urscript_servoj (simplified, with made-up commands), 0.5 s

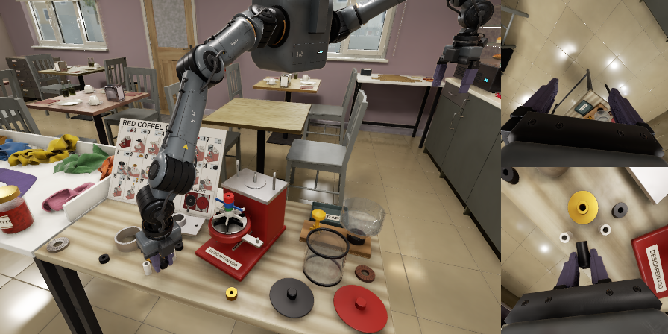R joints 55 69 -119 39 -43 31 78, 232 -768 794, -15 0 -99, 3 100 0, 24. L joints 124 23 -123 90 -72 31 32, 540 169 1173, 0 0 -100, 87 -50 0, 94. Torso joints 500. Base. Camera 750 -943 1344, -64 61 -47, 68 73 1
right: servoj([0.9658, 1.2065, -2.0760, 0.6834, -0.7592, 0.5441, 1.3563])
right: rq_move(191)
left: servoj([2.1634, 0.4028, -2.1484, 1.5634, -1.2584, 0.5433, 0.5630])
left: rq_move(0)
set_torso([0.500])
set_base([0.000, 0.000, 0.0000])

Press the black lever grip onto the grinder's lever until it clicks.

right: servoj([1.0238, 1.6648, -1.8544, 1.2447, -0.5100, 0.4734, 0.9968])
right: rq_move(223)
left: servoj([2.1648, 0.4018, -2.1490, 1.5613, -1.2599, 0.5448, 0.5614])
set_base([0.000, 0.000, 0.0003])
